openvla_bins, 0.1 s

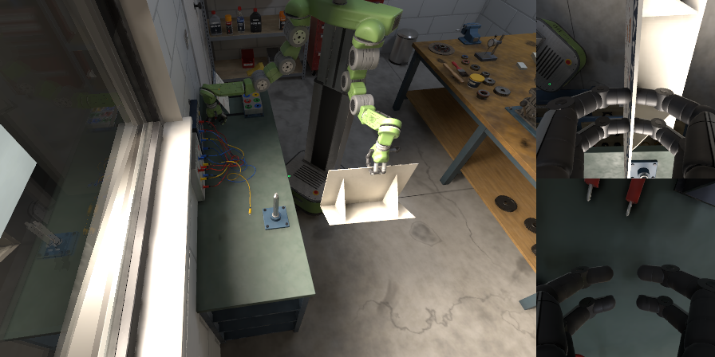R -319 -344 1851, 9 60 80, 90 -40 19, 23, tips 18 -19 131, 18 20 131, -18 19 130, -18 -19 131. L 491 -41 1362, 1 63 77, 9 77 -63, 0, tips 18 13 129, 18 -2 128, -18 -2 129, -18 13 129. Base. Camera 1250, -1 -63 -78

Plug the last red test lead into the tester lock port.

122 124 133 128 133 132 47 128 128 128 128 128 128 128 128 128 128 128 128 128 128 128 128 128 128 0 128 128 128 128 128 128 128 128 128 128 128 128 128 128 128
